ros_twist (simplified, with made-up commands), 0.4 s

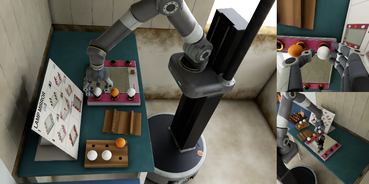R 568 -59 934, 0 0 -100, 97 -23 0, 48, tips 0 -37 176, 30 34 178, 0 35 178, -30 34 178. Base. Camera 745 837 1923, -29 -62 -73, -94 31 11

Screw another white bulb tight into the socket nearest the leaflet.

twist: {linear: {x: 0.001, y: -0.005, z: 0.001}, angular: {x: -0.01, y: 0.00, z: 2.17}}
gripper: {position: 0.048}
thumb: {thumb_x: 0.000, thumb_y: 0.000, thumb_z: 0.000}
index: {index_x: 0.000, index_y: 0.000, index_z: 0.000}
middle: {middle_x: 0.000, middle_y: 0.000, middle_z: 0.000}
ring: {ring_x: 0.000, ring_y: 0.000, ring_z: 0.000}
cmd_vel: {linear: {x: 0.000, y: 0.000}, angular: {z: 0.000}}
